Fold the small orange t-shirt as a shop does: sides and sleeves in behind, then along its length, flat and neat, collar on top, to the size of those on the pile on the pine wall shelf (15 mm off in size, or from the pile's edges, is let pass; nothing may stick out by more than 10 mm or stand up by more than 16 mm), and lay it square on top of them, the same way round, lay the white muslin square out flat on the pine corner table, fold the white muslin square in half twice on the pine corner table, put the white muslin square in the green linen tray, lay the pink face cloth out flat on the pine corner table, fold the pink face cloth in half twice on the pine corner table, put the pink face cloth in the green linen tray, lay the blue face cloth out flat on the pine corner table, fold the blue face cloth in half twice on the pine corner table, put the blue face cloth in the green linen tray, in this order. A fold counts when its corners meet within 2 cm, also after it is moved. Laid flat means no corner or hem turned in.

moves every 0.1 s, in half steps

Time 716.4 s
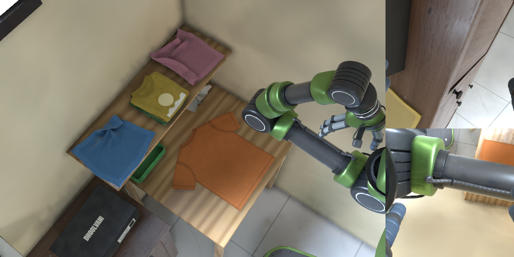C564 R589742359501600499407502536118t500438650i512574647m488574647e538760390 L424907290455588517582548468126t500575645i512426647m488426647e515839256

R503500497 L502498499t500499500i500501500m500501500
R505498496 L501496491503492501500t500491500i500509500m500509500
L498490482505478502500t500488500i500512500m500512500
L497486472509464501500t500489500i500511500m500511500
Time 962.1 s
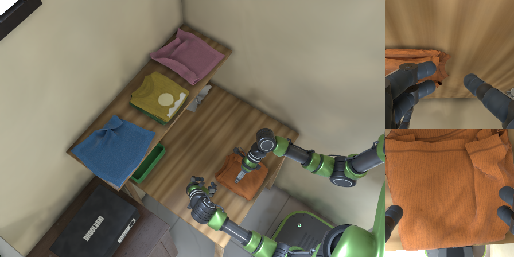C564 R536910399489599508558500581105t500439645i512561647m488560647e631880385 L494905384530578554419491558030t500524646i512477647m488477647e565879301

Re489528504 L502500499e493528504
R500500500 Le493520504
hold
hold
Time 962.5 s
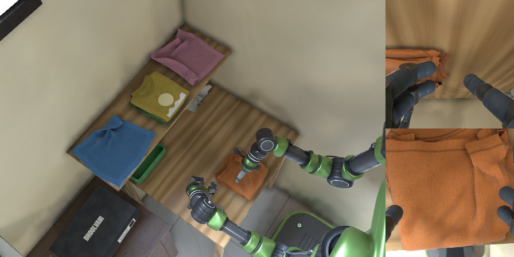C564 R536910399489599508558500581105t500439645i512561647m488560647e630884385 L494906384530578554419491558030t500524646i512477647m488477647e564883301

R502500499
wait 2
R502516499497498497500
R502532499495498491500
R501546502491500486500
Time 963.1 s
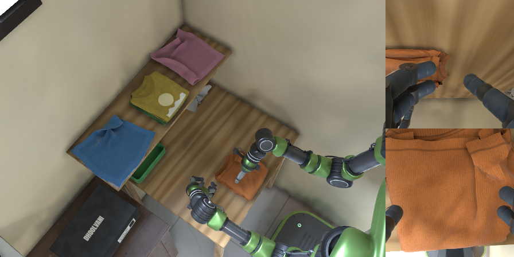C564 R535912399490599507558500582105t500439645i512561647m488560647e629884386 L494905384530578554419491558030t500524646i512477647m488477647e564883301

R501550502490500484500
R503544501
R502534499
R502526499
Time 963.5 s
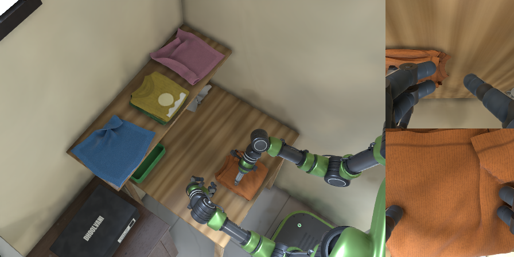C564 R536919400497600503558500582105t500439645i512561647m488560647e627884386 L493906384530578554419491558030t500524646i512477647m488477647e564883301

R502520499 L502498499
R498514501 L495500504
R493508504 L486500509
R489504506i500499499 L481500513
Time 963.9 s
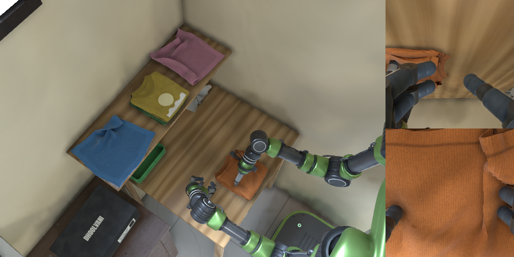C564 R535921400497600503558499582105t500439645i512561647m488561646e627884386 L493906384530578554419491558030t500524646i512477647m488477647e563883302

R486502509 L478500516
R477502514 L478500516
R467502520 L478500516
R457500523 L478502516
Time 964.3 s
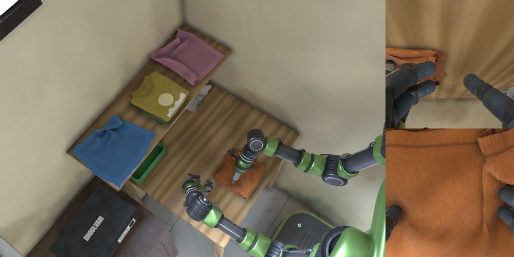C564 R532921402497600503558499582105t500438645i512561646m488561646e624883388 L489906386530578554419491558030t500524646i512477647m488477647e560882304

R452500527 L476500517
R450500527 L476500517
R450502527 L475500515
R452500527i500500501 L477500514
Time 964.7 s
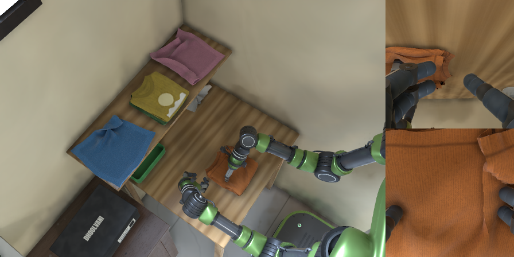C564 R524921406497600503558499582105t500438645i512561646m488561646e616880391 L485906389530578554419491558030t500524646i512477647m488477647e556880306

R452500527 L477502514
R452500527t500500501i500499501 L478500516
R450502527 L478500516
R450500527m500499501 L478500516
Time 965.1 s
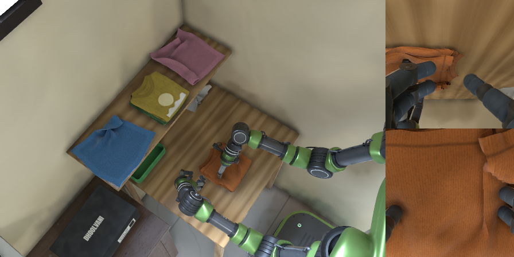C564 R517921410497600503558499582106t500438646i512561647m488561646e609876394 L481907392530578554419491558030t500524646i512477647m488477647e553879308

R450500527 L476500517
R452500527t500499500m500498501 L476500517
R452502527t500503500i500497500m500496500 L478500516
R452502527t500508501i500494501m500493501 L477500514
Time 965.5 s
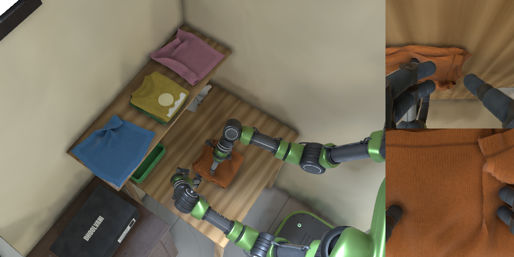C564 R509921414497600503558499582105t500438646i512560647m488560647e601871397 L477907394530578554419491558030t500524646i512477647m488477647e549877311

R454500526t500512501i500491501m500490501 L477500514
R461500522t500509501m500492501 L475500515
R472500516t500504500i500496500m500495500 L478500516
R480502511i500498500m500497500 L478500516
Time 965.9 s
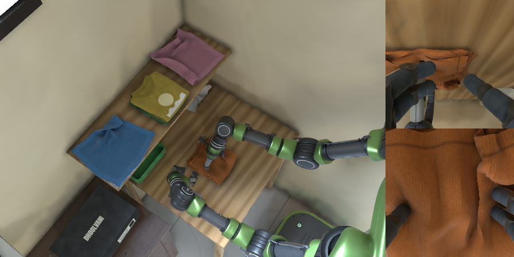C564 R502921417498600503558499582088t500448647i512553648m488553647e595866400 L473907396530578554419491558030t500524646i512477647m488477647e545875313

R486500509 L480500515
R492492507t500499499 L485500511
R497484503i500500499
R501476502t500498499m500499499
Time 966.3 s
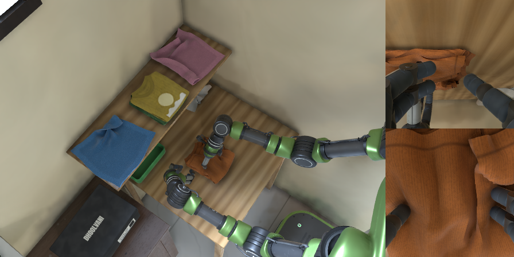C564 R500920418497600503558499582088t500447646i512552647m488552647e593865401 L471907399530578554419491558030t500524646i512477647m488477647e543873314

R501470502
R498456507500500506500t500500499
R496444512500500513500t500501500i500499500m500499500
R493434517502500518500t500497500i500503500m500505500
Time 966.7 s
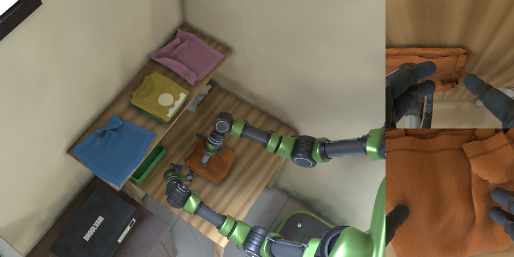C564 R499915419495600503558501582088t500446645i512552647m488551646e593865401 L470907399530578554419491558030t500524646i512477647m488477647e543873314

R494432519503500520500t500492500i500508500m500509500
R497448516m500509500
hold
R501488504501500504500
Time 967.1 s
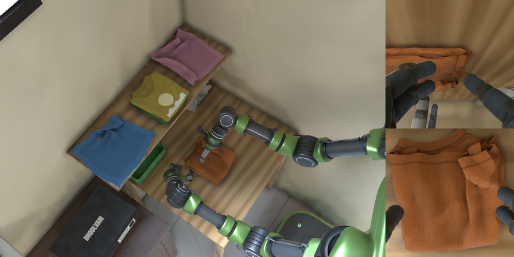C564 R498907422486599504558505582102t500440645i512559647m488559647e595866402 L470907399530578554419491558030t500524646i512477647m488477647e543873314

hold
hold
R502498499
Rt500505500i500496500m500496500 L503498501498500501500t500499500
R501500508499500498500t500513500i500488500m500488500 L504502511494500496500i500501500m500501500
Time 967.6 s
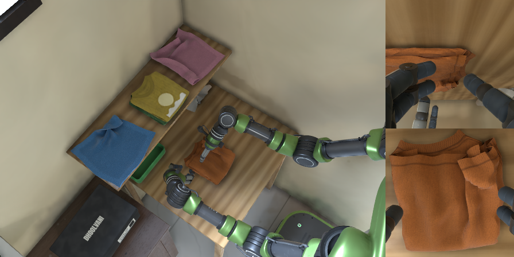C564 R498906422486599504558505582104t500439645i512560647m488560647e595866401 L470907399530578554419491558030t500524646i512477647m488477647e543873314

R499504517i500488500m500488500 L505506521491500492500
R498508526501500496500t500512500i500488500m500488500 L507512532490500489500
R500510530501500496500t500512500i500488500m500488500 L507514538489500487500
R500508530501500496500t500506500i500494500m500494500 L509514539487500486500
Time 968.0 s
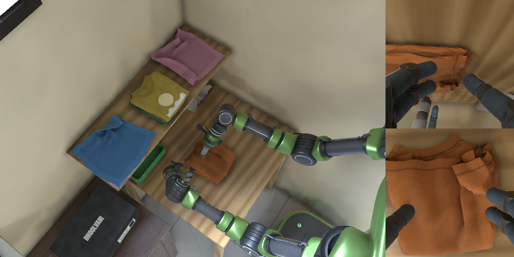C564 R498907425487599504558504582075t500454645i512546647m488546647e594864403 L471909403534579550419498558028t500523646i512478646m488478646e540870318

R501508529501500496500t500509500i500493500m500493500 L509512539487500486500
R500508530501500496500t500503500i500497500m500497500 L508514537487500486500
R500508530501500496500t500504500i500495500m500495500 L508514537487500487500
R500510530501500496500t500512498i500490499m500490499 L508514535487500487500
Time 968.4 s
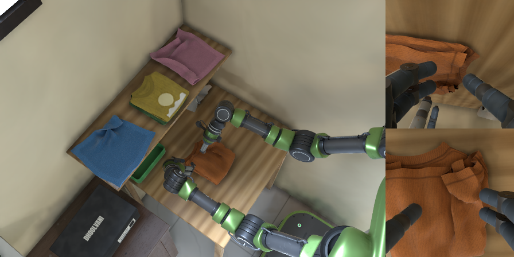C564 R497909430490599504558502582062t500461645i512540647m488540647e592862406 L472912409541580545419509558028t500523646i512478646m488478646e535865324

R501510527501500496500t500501500i500497500m500497500 L508514535488500489500
R500512523 L509514533490500489500
R500514519501500497500t500495501 L508514529490500491500
R500516513 L508514523
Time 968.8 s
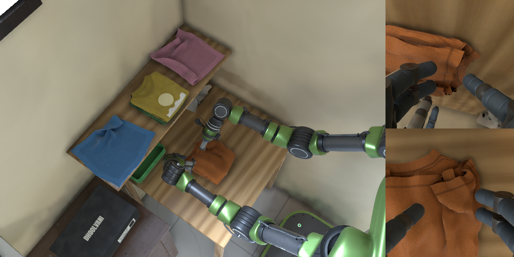C564 R497911434492600504558501582055t500463645i512536647m488536647e590859408 L473914413545580540420517557028t500523646i512478646m488478646e531858330

R501518508i500501500m500501500 L508514518496500495500
R501520504502500499500 L508516512
R503522501 L508516510
R504522501 L507516508
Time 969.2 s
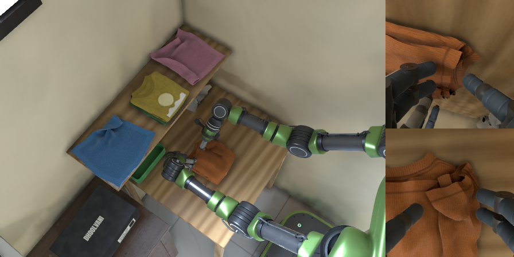C564 R497914435493600505558500582057t500462645i512537647m488537647e589859409 L474917417548579538420521557028t500523646i512478646m488478646e529855333

R504524499 L506516506
R502524499 L508516506
R502522499 L508516504498500501500
R502514499
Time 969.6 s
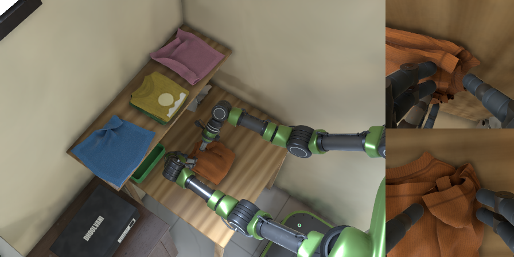C564 R497918435493600505558500582058t500462645i512537647m488537647e589859409 L475920418548579538420521557028t500523646i512478646m488478646e529854334

hold
R502502499
L504498499
hold
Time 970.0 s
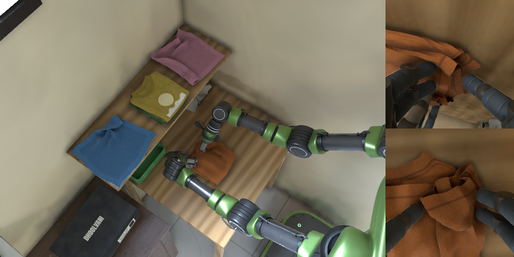C564 R497919436493600505558500582058t500462645i512537647m488537647e589859409 L475921418548579538420521557028t500523646i512478646m488478646e529853334

Li500501500
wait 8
Rt500504500i500496500m500496500 L506498498t500496500i500504500m500504500
Rt500505500i500495500m500495500 Lt500495500i500505500m500505500
L509498495t500495500
Rt500505500i500495500m500495500 L509496495t500495500i500505500m500505500
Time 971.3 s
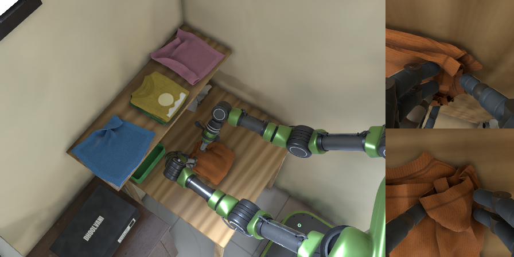C564 R497919436493600505558500582050t500466646i512533647m488533647e589858409 L475921418548579538420521557020t500519646i512482647m488482647e529854334

Rt500505500i500495500m500495500 L509496495t500495500i500505500m500505500
Rt500505500i500495500m500495500 L509496495t500495500i500505500m500505500
Rt500505500i500495500m500495500 L509496495t500495500i500505500m500505500
R502500499t500505500i500495500m500495500 L509498495t500495500i500505500m500505500
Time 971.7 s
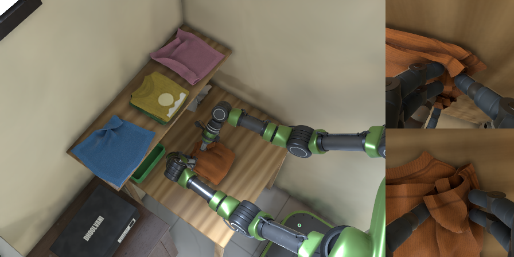C564 R497919436493600505558500582040t500471646i512528647m488528647e589858409 L476921417548579538420521557009t500513646i512486647m488487647e531856333

Rt500505500i500495500m500495500 L509496495t500495500i500505500m500505500
Rt500505500i500495500m500495500 L508498493t500495500i500505500m500505500
Rt500505500i500495500m500495500 L508498493t500495500i500506500m500505500
Rt500505500i500495500m500495500 L508496493t500495500i500506500m500505500
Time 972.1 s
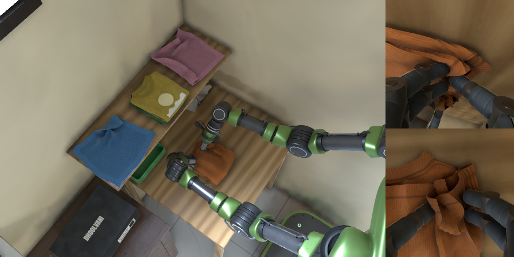C564 R497919436493600505558500582028t500477646i512522647m488522647e589858409 L477920417548579538420521557000t500508646i512491647m488493647e532857332

Rt500505500i500495500m500495500 Lt500494500i500506500m500505500
Rt500505500i500495500m500495500 Lt500494500i500507500m500505500
Rt500505500i500495500m500495500 Lt500497499i500503499m500501500
Rt500505500i500495500m500495500 Lt500485492i500514494m500511495
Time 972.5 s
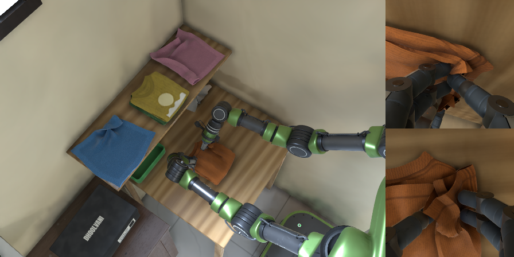C564 R497919436493600505558500582017t500483646i512517647m488517647e589858409 L478920416548579538420521557000t500506647i512493649m488496648e532858332

Rt500505500i500495500m500495500 Lt500473483i500524487m500521489
Rt500505500i500495500m500495500 Lt500467476i500530482m500526484
Rt500505500i500495500m500494500 Li500529483
Rt500505500i500495500m500494500 Lt500469478m500522486
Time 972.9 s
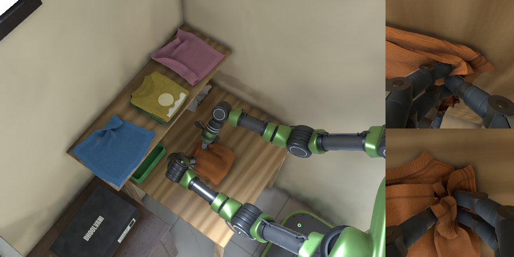C564 R497919436493600505558500582007t500488646i512512647m488512647e589858409 L478920416548579538420521557000t500502645i512494647m488501645e532858332

Rt500506500i500494500m500494500 Lt500470479
Rt500506500i500494500m500493500
Rt500506499i500494499m500493499
Rt500502499i500492499m500491499
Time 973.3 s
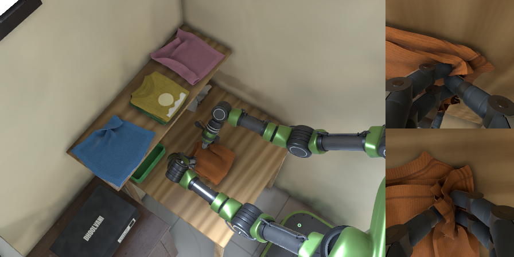C564 R497919436493600505558500582001t500491647i512509648m488509649e589858409 L478920416548579538420521557000t500502645i512494647m488502645e532858332

Ri500491498m500491498
Rt500511495i500492496m500490495
Rt500524488i500484491m500482490
Rt500534479i500476486m500475485
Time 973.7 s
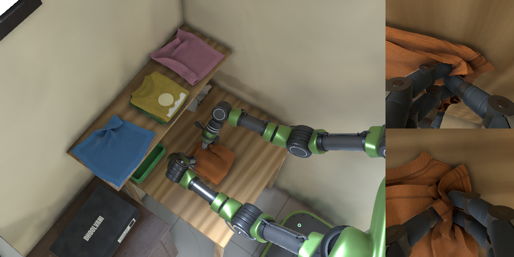C564 R497919436493600505558500582000t500491647i512506647m488507648e589858409 L478920416548579538420521557000t500502645i512494647m488502645e532858332

Rt500535477i500474484m500472483
Ri500474485
Rm500472484
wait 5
R506490498501500502500 L504490499503500501500
R506480498499500504500 L506480498503500503500
